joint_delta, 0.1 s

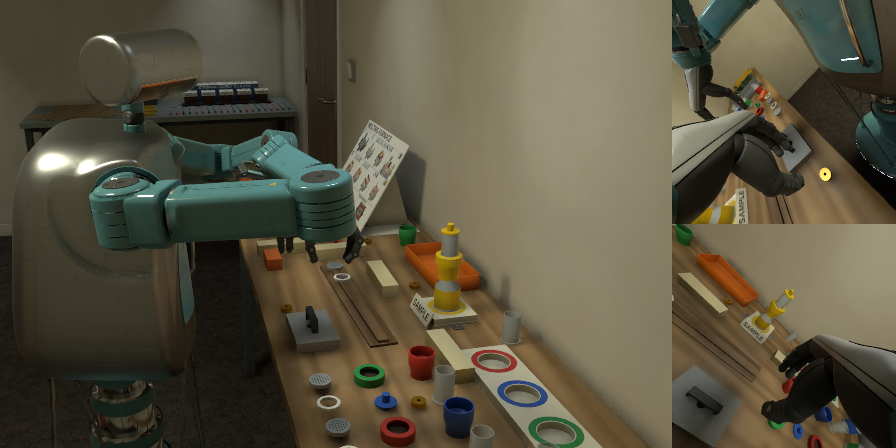R joints 103 24 -88 127 61 -101 100, 421 -54 202, -2 -5 -100, 100 -2 -2, 49, tips 15 15 124, 21 79 126, 4 79 126. L joints 59 56 -48 131 93 -75 -25, 352 143 162, 4 -1 -100, 2 100 -1, 39, tips 15 -20 124, 21 -74 125, 4 -74 125. Torso joints 291. Base. Camera 181 -1293 699, 19 93 -32, 98 -20 -1

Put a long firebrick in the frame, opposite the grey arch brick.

R500500500500500500500501t500500500i500500500m500500500 L500500500500500500501499t500501500i500500500m500500500 B500500458
